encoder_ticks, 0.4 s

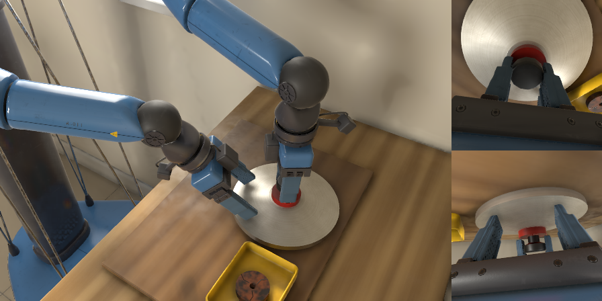R joints -29 3 77 0 -39 0, 521 26 43, 57 32 -76, -48 88 0, 75. L joints -17 32 49 0 -80 -133, 583 62 64, 0 0 -100, 51 -86 0, 40. Torso joints 802. Base. Camera 726 -430 627, -35 64 -69, 88 48 0
1722,2079,2921,2050,1608,2046,75,1857,2407,2603,2051,1132,538,40,802,0,0,2048

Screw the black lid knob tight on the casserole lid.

1722,2085,2905,2049,1607,2047,75,1858,2415,2585,2047,1145,442,29,801,0,0,2048
